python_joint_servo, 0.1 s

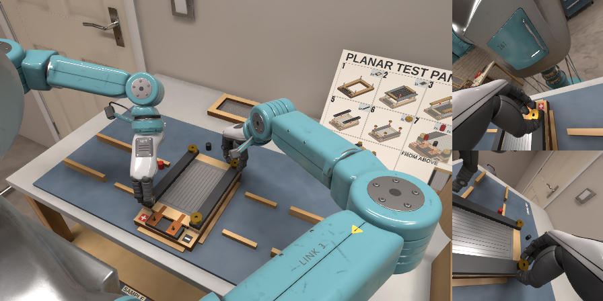R joints 100 32 -99 87 93 -44 -3, 574 -71 68, 0 0 -100, 54 84 0, 21, tips 16 28 124, 24 65 126, 6 65 125. L joints 102 25 -100 95 129 -75 -86, 390 52 77, 0 0 -100, 84 54 0, 20, tips 16 -29 124, 24 -65 126, 7 -64 125. Torso joints 267. Base. Camera 64 -313 614, 66 35 -67, 47 -88 0
right.servo_j([1.746, 0.558, -1.734, 1.523, 1.619, -0.769, -0.054])
right.gripper.move(0.021)
right.move_thumb(0.016, 0.028, 0.124)
right.move_index(0.024, 0.065, 0.126)
right.move_middle(0.006, 0.065, 0.125)
left.servo_j([1.786, 0.438, -1.753, 1.657, 2.259, -1.315, -1.502])
left.gripper.move(0.020)
left.move_thumb(0.016, -0.029, 0.124)
left.move_index(0.024, -0.065, 0.126)
left.move_middle(0.007, -0.064, 0.125)
torso.move(0.267)
base.move(0.000, 0.000, 0.000)

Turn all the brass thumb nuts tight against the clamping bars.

right.servo_j([1.801, 0.555, -1.805, 1.603, 1.414, -0.758, 0.342])
right.gripper.move(0.015)
right.move_thumb(0.016, 0.032, 0.124)
right.move_index(0.024, 0.064, 0.126)
right.move_middle(0.006, 0.061, 0.125)
left.servo_j([1.838, 0.557, -1.793, 1.805, 2.226, -1.084, -1.197])
left.gripper.move(0.025)
left.move_thumb(0.016, -0.026, 0.124)
left.move_index(0.024, -0.067, 0.126)
left.move_middle(0.007, -0.067, 0.125)
